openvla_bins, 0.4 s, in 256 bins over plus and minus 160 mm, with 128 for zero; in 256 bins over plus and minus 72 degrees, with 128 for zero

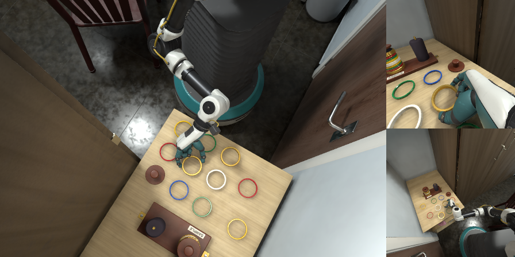R -7 120 1071, 14 84 53, -98 20 -6, 44, tips 16 7 125, 15 87 125, 6 44 74, -10 40 66, -22 39 60. Base. Camera 1080, 1 -25 -97

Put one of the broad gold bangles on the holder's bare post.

128 128 128 128 128 128 78 128 129 128 128 125 128 128 128 124 128 128 124 129 128 125 128 128 128
